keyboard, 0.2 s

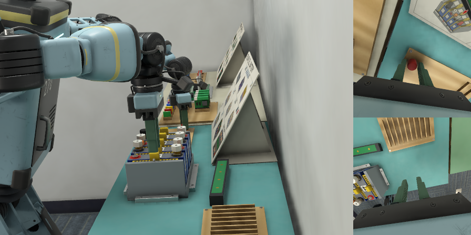R -81 364 1143, 0 100 -2, -9 -2 -100, 24. L -19 544 1911, 0 100 0, 16 0 -99, 31. Base. Camera 572, -2 26 97, 100 9 0

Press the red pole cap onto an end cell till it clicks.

L> x17
